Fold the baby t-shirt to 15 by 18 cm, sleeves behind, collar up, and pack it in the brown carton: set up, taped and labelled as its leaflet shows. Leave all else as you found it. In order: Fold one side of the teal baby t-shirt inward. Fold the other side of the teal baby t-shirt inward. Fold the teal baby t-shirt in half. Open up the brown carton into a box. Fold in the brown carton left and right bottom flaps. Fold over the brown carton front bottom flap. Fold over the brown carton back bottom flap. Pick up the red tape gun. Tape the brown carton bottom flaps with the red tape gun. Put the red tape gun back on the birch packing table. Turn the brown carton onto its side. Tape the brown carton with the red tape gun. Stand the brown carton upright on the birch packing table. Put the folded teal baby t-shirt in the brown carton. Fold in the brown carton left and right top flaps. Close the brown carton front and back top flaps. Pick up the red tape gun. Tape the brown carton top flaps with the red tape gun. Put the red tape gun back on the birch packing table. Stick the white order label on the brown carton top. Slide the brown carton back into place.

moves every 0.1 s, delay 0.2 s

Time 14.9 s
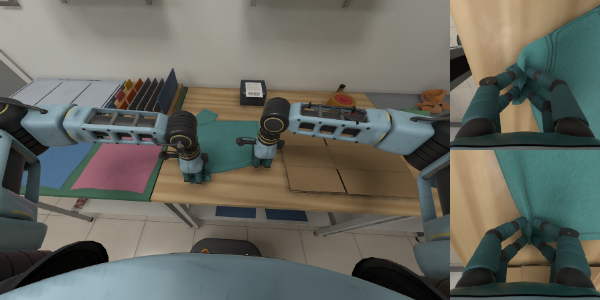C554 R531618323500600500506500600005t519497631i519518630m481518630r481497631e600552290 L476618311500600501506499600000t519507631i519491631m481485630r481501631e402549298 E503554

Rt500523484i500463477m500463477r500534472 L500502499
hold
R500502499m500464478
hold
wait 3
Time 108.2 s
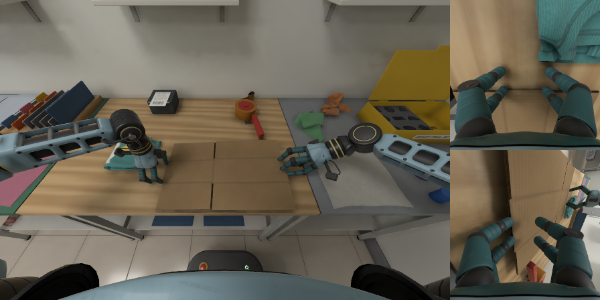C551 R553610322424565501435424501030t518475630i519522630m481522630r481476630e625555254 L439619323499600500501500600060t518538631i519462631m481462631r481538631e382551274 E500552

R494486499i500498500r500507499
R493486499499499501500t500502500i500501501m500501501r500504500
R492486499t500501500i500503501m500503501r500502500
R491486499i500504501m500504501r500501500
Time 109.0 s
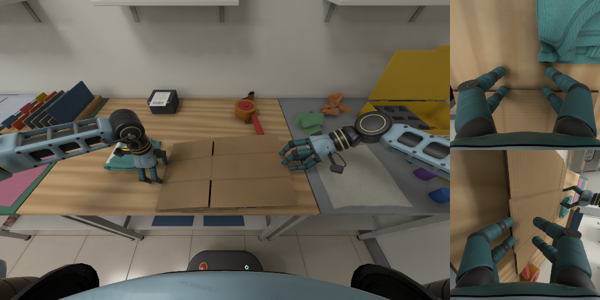C551 R551602322424565501435424501030t518475631i519521630m481520630r481475631e625554253 L439619323499600500501500600060t518538631i519462631m481462631r481538631e382551274 E500552

R496500499t500502500
Rr500502500
Lm500500499r500501499
hold
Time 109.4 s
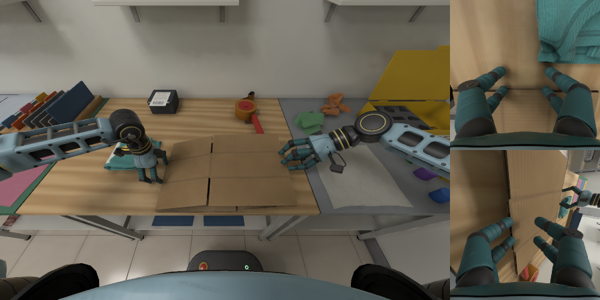C551 R551601322424565500435424501032t518474631i519523630m481522631r481475631e625554253 L439619323499600500501500600060t518538631i519462631m481462631r481538631e382551274 E500552

Rr499503500
Rr499503500
Rr499503500 Lr500501500
R496496498r499503500
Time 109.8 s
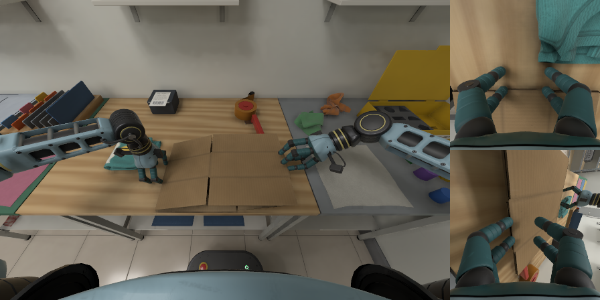C551 R551601322424565500435424501032t518474631i519523630m481522631r481474631e625554253 L439619323499600500501500600060t518538631i519462631m481462631r481538631e382551274 E500552

R495492498
R493487498
R491484499 Lm500500501r500501501
R490483499
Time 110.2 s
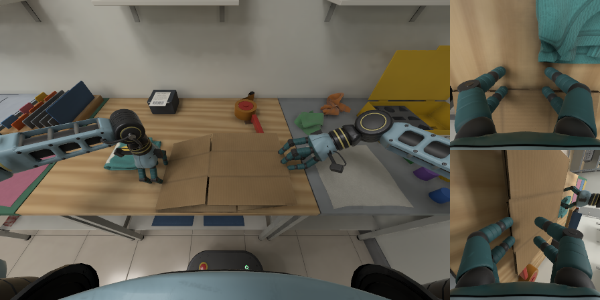C551 R550600322424565500435424501032t518474631i519523630m481522631r481474631e625554253 L439619323499600500501500600060t518538631i519462631m481462631r481538631e382551274 E500552

R489482499r500502500 L502500499
R488483499
R488483499
R487483499m500501500
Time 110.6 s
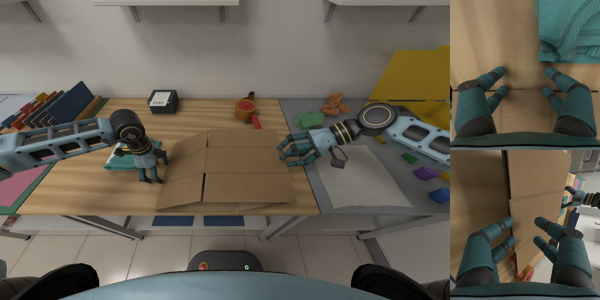C551 R548595322424565501435424501032t518475631i519523630m481522631r481475631e625553254 L439619323499600500501500600060t518538631i519462631m481462631r481538631e382551274 E500552

R486483499t500501500
R486484498
R486485498i500501500
R485485498
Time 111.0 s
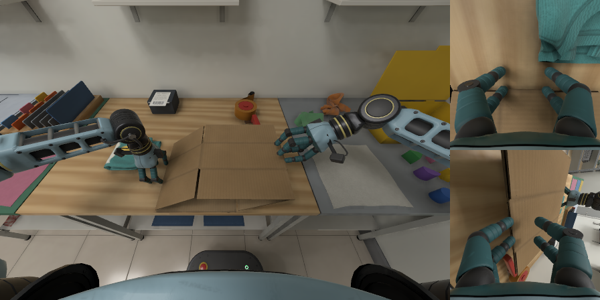C551 R544589322424565500435424501032t518475631i519523630m481523631r481475631e625552256 L439619323500600500501500600060t518538631i519462631m481462631r481538631e382551274 E500552

R484486499
R483486499e497495509 Le500500502
R483487499 Lm500501499
R483488499
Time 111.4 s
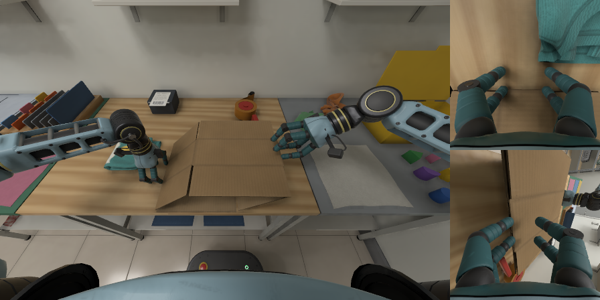C551 R540584322424565500435424501032t518475631i519523630m481523631r481475631e624552258 L439619323500600500501500600060t518538631i519462631m481462631r481538631e382551274 E500552

R483489499 L502500499
R482489499
R482490499 Lr500500499
R486493499
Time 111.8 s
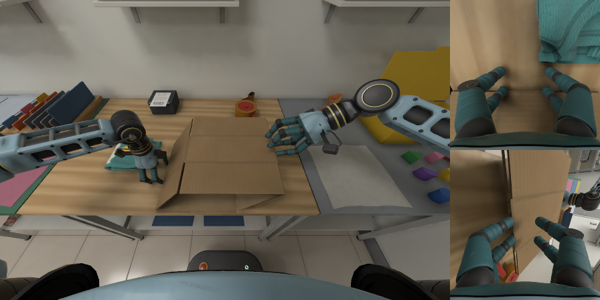C551 R535581322424565500435424501031t518476631i519524630m481523631r481476631e623551261 L439620323499600500501500600060t518538631i519462631m481462631r481538631e382551274 E500552

R491496499
hold
Lm500500501
hold
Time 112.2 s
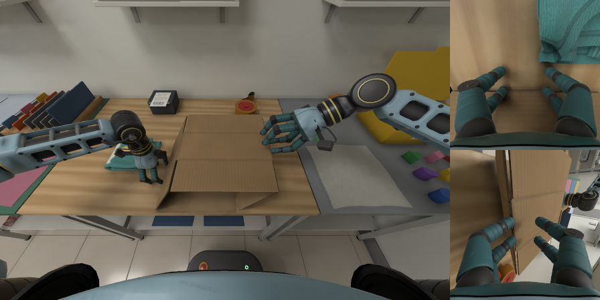C551 R532578322424565500435424501031t518477631i519524630m481523631r481477631e622550263 L439620323500600500501500600060t518538631i519462631m481462631r481538631e382551274 E500552

Lr500500501
R497501498
R494499498 L502500499
R490497498501500500500 L502501499500500499500
R486496499 L502501499500500498500
R484495499500500499500 L502500499500500496500
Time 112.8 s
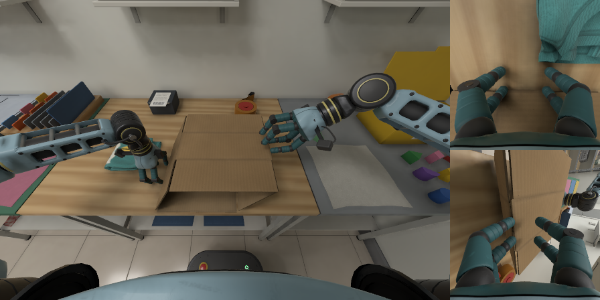C551 R531578322424565500435424501030t518477631i519524630m481523631r481477631e622550264 L439620323500600500501500600060t518538631i519462631m481462631r481538631e382551274 E500552

R483495499500500498500 L502499499500500495500
R482496499 L502499499500500493500r500499500
R481498498500500498500 L501498499500500493500
R481500498500500498500e491495515 L501498499500500492500m500500499
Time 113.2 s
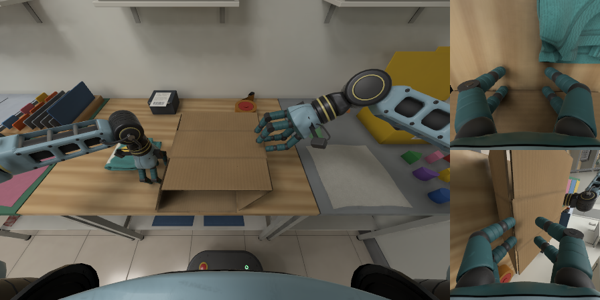C551 R527576323425566501434425500029t518478630i519524630m481523631r481478630e621550267 L439620323503600500501500600060t518538631i519462631m481462631r481538631e382552273 E500552

R480503498500500497500e490493516 L501497499500500492500
R480505499500500497500 L501497500500500491500
R481503499500500497500t501500500i500499500m500499500 L500497500500499491500
R482503499500500497500t500501500r500501500 L498497499500500491500
